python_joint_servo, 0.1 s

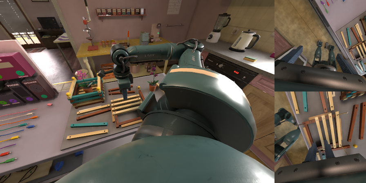R joints 114 86 -108 135 -85 93 1, 302 -324 174, 0 0 -100, 75 -67 0, 25. L joints 144 37 -112 99 -47 97 -124, 385 161 405, 0 0 -100, 0 -100 0, 110. Torso joints 429. Base. Head -59 43. Camera 72 -71 513, 38 -63 -68, -86 -52 0
right.servo_j([1.986, 1.501, -1.886, 2.355, -1.481, 1.618, 0.011])
right.gripper.move(0.025)
left.servo_j([2.516, 0.638, -1.953, 1.721, -0.819, 1.700, -2.157])
left.gripper.move(0.110)
torso.move(0.429)
base.move(0.000, 0.000, 0.000)
head.move(-1.026, 0.750)

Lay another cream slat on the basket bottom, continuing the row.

right.servo_j([1.986, 1.502, -1.886, 2.355, -1.481, 1.618, 0.009])
left.servo_j([2.516, 0.636, -1.952, 1.720, -0.819, 1.700, -2.156])
base.move(0.000, 0.000, -0.043)
